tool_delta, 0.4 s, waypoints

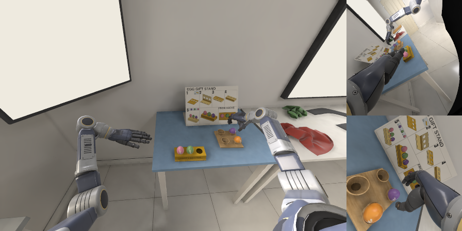R 417 523 587, 18 96 21, -47 -10 88, 60, tips 15 9 124, 23 84 125, 6 84 125, -10 40 66, -22 39 60. L -212 501 386, 30 95 3, -95 30 -11, 30, tips 56 -104 75, 27 -144 97, 4 -153 102, -17 -144 98, -40 -121 88. Camera 1437, 0 60 80, 100 0 0

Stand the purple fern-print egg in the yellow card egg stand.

R509495538500500498501t500500500i500500500m500500500r500500500l500500500 L500500500500500500501t500500500i500500500m500500500r500500500l499498497
